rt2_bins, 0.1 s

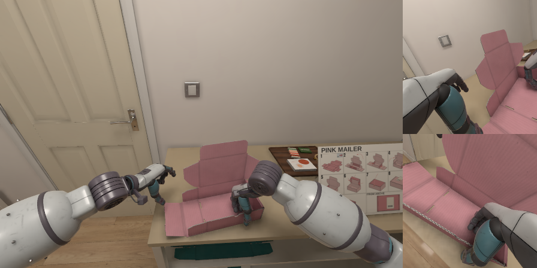R 574 -227 833, -31 -2 -95, 94 11 -31, 55, tips 21 20 153, 30 96 154, 5 96 155. L 678 66 924, 19 -36 -91, -87 38 -33, 67, tips 21 2 153, 21 -117 154, 8 -54 93. Base. Camera 206 -11 1456, 85 -11 -52, -13 -99 0

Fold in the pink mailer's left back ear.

0 128 128 128 128 128 128 113 128 128 128 128 128 128 129 128 128 134 129 130 118 133 135 111 128 128 128 128 128 128 128 128 128 128 128 128
